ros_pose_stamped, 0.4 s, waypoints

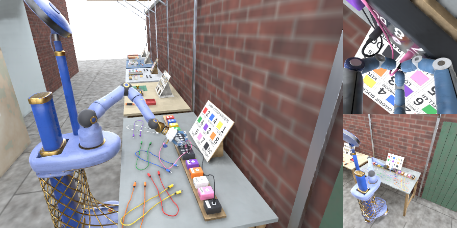R 654 -60 922, 80 -28 -53, 17 95 -26, 12, tips 0 -16 133, 9 5 130, -14 8 133. Base. Camera 344 -1199 1618, 17 91 -38, 98 -19 -2
pose: {position: {x: 0.6545, y: -0.0597, z: 0.9223}, orientation: {x: 0.015, y: 0.873, z: -0.154, w: 0.462}}
gripper: {position: 0.0123}
thumb: {thumb_x: 0.0000, thumb_y: -0.0156, thumb_z: 0.1327}
index: {index_x: 0.0093, index_y: 0.0055, index_z: 0.1295}
middle: {middle_x: -0.0140, middle_y: 0.0079, middle_z: 0.1326}
base: {forward: 0.0000, left: 0.0000, turn_left: 0.000}

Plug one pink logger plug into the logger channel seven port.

pose: {position: {x: 0.6557, y: -0.0593, z: 0.9189}, orientation: {x: 0.015, y: 0.872, z: -0.156, w: 0.464}}
gripper: {position: 0.0331}
thumb: {thumb_x: 0.0000, thumb_y: -0.0205, thumb_z: 0.1327}
index: {index_x: 0.0286, index_y: 0.0170, index_z: 0.1356}
middle: {middle_x: -0.0181, middle_y: 0.0099, middle_z: 0.1325}
base: {forward: -0.0001, left: 0.0000, turn_left: 0.000}
